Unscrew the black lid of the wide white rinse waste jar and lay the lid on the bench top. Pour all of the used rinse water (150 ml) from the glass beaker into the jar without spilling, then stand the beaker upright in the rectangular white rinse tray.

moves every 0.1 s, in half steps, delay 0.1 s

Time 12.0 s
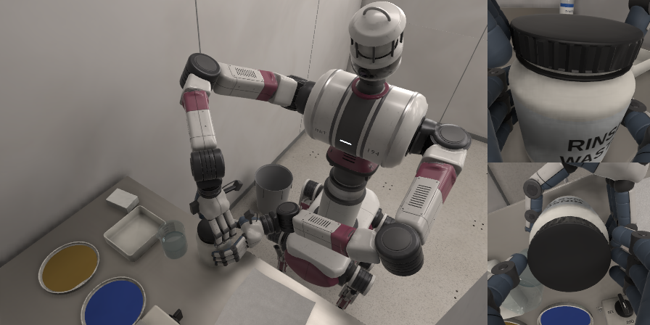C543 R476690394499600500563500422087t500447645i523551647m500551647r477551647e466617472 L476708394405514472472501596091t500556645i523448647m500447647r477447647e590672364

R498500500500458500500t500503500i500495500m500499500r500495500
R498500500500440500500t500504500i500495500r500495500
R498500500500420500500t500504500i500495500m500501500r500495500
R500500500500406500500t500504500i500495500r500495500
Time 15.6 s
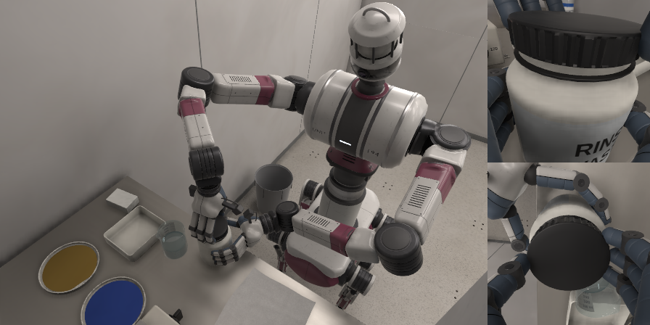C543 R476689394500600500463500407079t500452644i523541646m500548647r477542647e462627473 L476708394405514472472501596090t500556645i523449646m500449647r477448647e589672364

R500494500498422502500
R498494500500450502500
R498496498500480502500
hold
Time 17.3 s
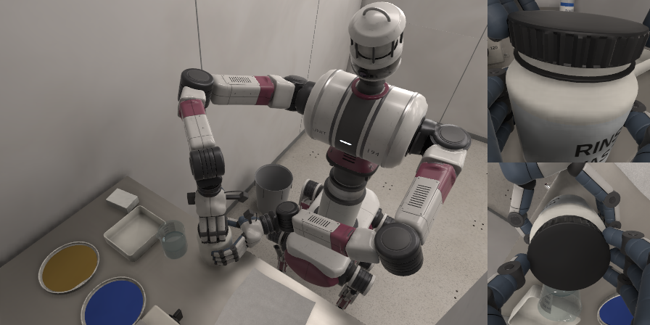C543 R476689394500600500509500400079t500451644i523542646m500549647r477543647e462628473 L476708394405514472472501596090t500555645i523449646m500448647r477448647e590672364

R500494500t500497500i500503500m500503500r500503500
R502498500498504500500t500497500i500503500m500503500r500503500
R502502500500510500500t500492500i500512500m500508500r500510500
R502504500500544500500t500493500i500512500m500506500r500510500
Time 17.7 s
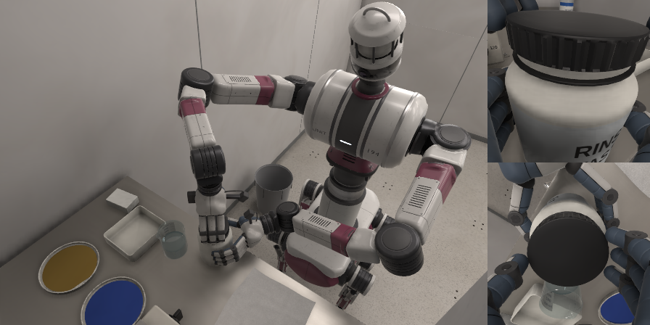C543 R476688394499600499506499400086t500448644i523545647m500552647r477546647e462628473 L476709394405514472472501596089t500555645i523449646m500448647r477448647e590672364

R502504500500582498500t500496500i500509500m500502500
R500504502500602498500
R500504500500606500500
R500502500500608500500
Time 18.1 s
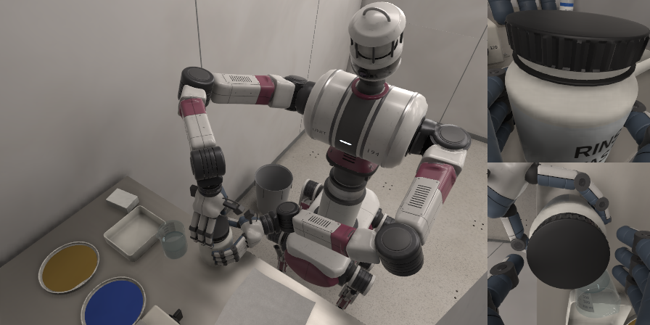C543 R476689394500600500449500414095t500443645i523556647m500556647r477555647e462627473 L476709394405514472472501596089t500555645i523449646m500448647r477448647e590672364

R500500500498608500500e504484501
R500500500498608498500
R502500500500608498500
R500500498500608498500e506484499
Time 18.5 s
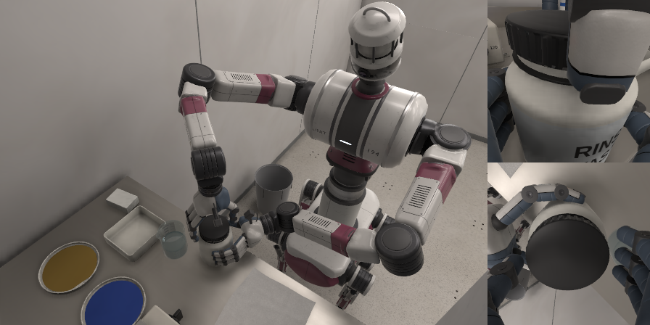C543 R477689394499600499406499467095t500443645i523556647m500556647r477555647e463624473 L476709394405514472472501596089t500555645i523449646m500448647r477448647e590672364

R498500500500608500500
R500500500500608500500
R500500500500606500500
R500500500500606500500e508480499
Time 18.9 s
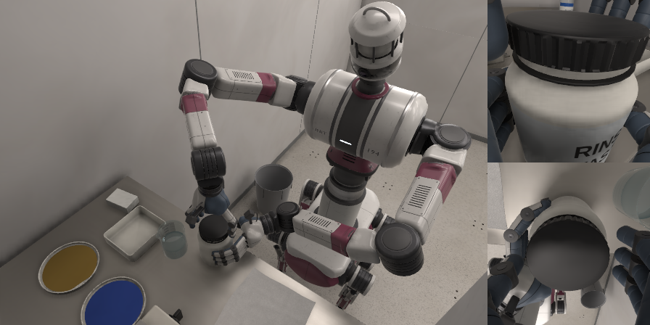C543 R477689394500600500415500553095t500443645i523556647m500556647r477555647e464621472 L476709394405514472472500596089t500555645i523449646m500448647r477448647e590672364

R500500500500600498500
R500500498500564500500
R498500500500524500500
hold
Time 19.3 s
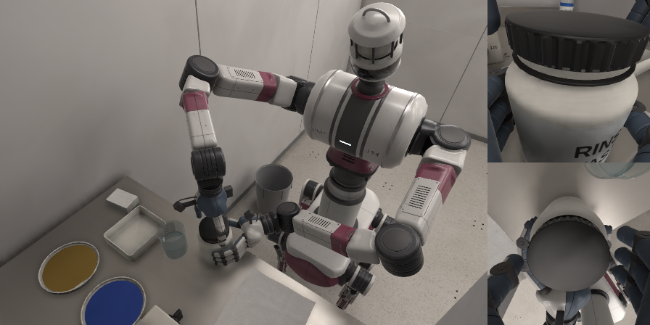C543 R477689394500600500458500591095t500443645i523556647m500556647r477555647e465618472 L476709394405514472472500596089t500555645i523449646m500448647r477448647e590672363

R500500500
Rt500509501i500497500m500496500r500497500
Ri500496500m500495500
Rt500507500i500496500m500495500r500497500
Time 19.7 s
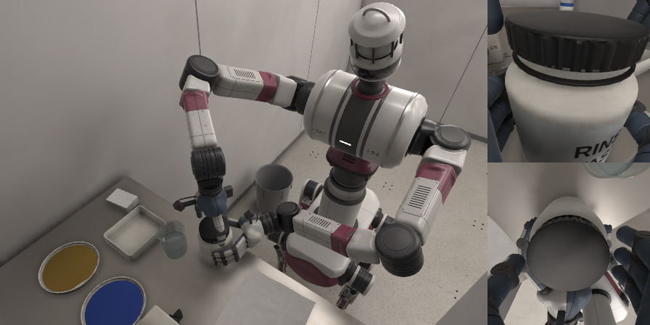C543 R477689394500600500459500591089t500446645i523555647m500554647r477554647e465618472 L476709394405514472472500596089t500555645i523449646m500448647r477448647e590672363

Rt500501500i500496500m500495500r500496500
Rt500495500i500495500m500495500
Rm500495500r500496500
Ri500495500m500499500r500496500
Ri500495500m500501500r500496500
Ri500495500m500501500r500496500
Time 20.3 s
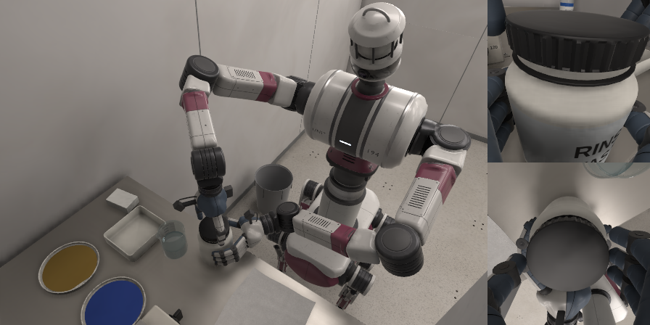C543 R477689394500600500458500591085t500445645i523548647m500548647r477549647e465618472 L476709394405514472472500596089t500555645i523449646m500448647r477448647e590672363

Ri500495500r500496500
Ri500495500r500496500
Ri500495500r500496500
Ri500500499r500496500
Ri500501500r500495500
Rt500503500i500499500r500500499
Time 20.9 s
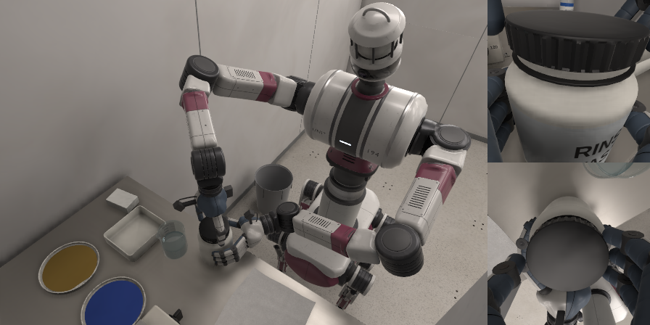C543 R477689394500600500458500591087t500444645i523542646m500549647r477542647e465618472 L477709394405514472472500596089t500555645i523449646m500448647r477448647e590672363

Rt500518499i500493500m500493500r500494499
Rt500531497i500486499m500486500r500487499
Rt500538493i500481497m500481499r500482498
Ri500480497m500481499r500481498
Rt500537493i500478497m500479498r500479497
R500500500500498500500
